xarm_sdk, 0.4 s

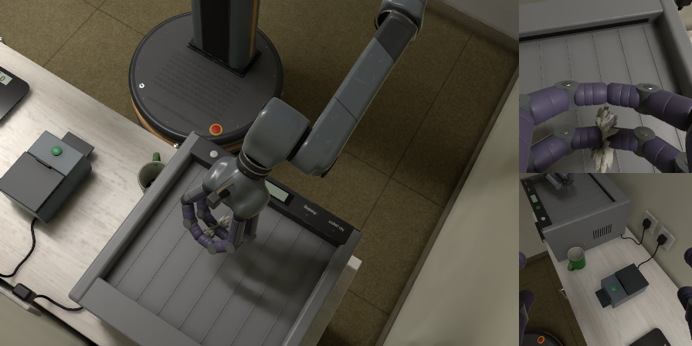R 589 -48 529, 38 69 -61, 88 -47 3, 151, tips 22 -87 176, 22 87 176, -22 87 176, -22 -87 176. L 723 507 297, 60 -13 -79, -21 -98 0, 0, tips 22 7 156, 22 -5 157, -22 -10 155, -22 9 154. Camera 935 681 1273, -35 -15 -92, -53 85 6
right.set_servo_cartesian([588.7, -47.6, 529.3, 177.4, -52.1, 64.2])
right.set_gripper_position(850)
right.move_thumb(22.1, -87.4, 176.0)
right.move_index(22.1, 87.2, 176.1)
right.move_middle(-22.1, 87.2, 176.1)
right.move_ring(-22.1, -87.2, 176.1)
left.set_servo_cartesian([723.2, 507.4, 297.0, -179.9, -38.0, -12.1])
left.set_gripper_position(0)
left.move_thumb(22.1, 7.0, 156.5)
left.move_index(22.1, -5.5, 156.8)
left.move_middle(-22.1, -10.1, 155.1)
left.move_ring(-22.1, 8.9, 154.1)

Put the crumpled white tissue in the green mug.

right.set_servo_cartesian([588.4, -48.1, 529.5, 177.4, -52.1, 64.2])
left.set_servo_cartesian([721.1, 502.4, 299.0, -179.2, -38.4, -11.6])
left.move_thumb(22.1, -8.3, 145.8)
left.move_index(22.1, 18.1, 139.2)
left.move_middle(-22.1, 10.2, 141.7)
left.move_ring(-22.1, -9.3, 142.1)
